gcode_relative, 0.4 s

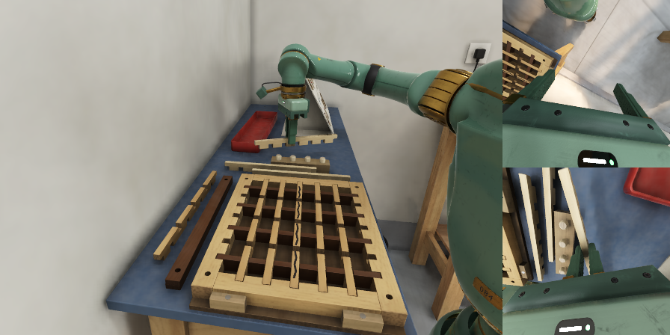R 387 -484 65, -1 1 -100, 6 -100 -1, 11. L 356 206 221, 0 0 -100, 0 100 0, 110. Base. Camera 644 323 361, -16 -89 -42, -98 17 0

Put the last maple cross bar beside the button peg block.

T1 G91 G1 X-5.3 Y-16.3 Z-42.2 A-0.1 B-0.3 C1.8 S0.1
